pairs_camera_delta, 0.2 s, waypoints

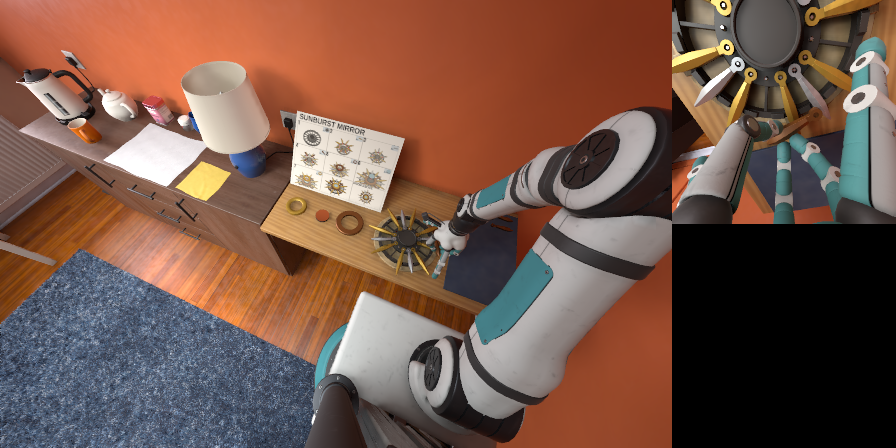R 366 87 835, 0 50 87, 100 4 -3, 15, tips 0 -15 146, 107 -35 134, 9 13 146, -9 13 146, -102 -33 137. Base. Camera 830, 0 -50 -87

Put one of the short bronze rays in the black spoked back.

position x=-63 y=+4 z=-1 rotation rx=-0.1 ry=+7.9 rz=+14.5 grip=-14 thumb thumb_x=+0 thumb_y=+2 thumb_z=-1 index index_x=+0 index_y=+0 index_z=+0 middle middle_x=-1 middle_y=-2 middle_z=-1 ring ring_x=+1 ring_y=-2 ring_z=-1 little little_x=+0 little_y=+0 little_z=+0 | base forward=+1 left=+0 turn_left=+0.1
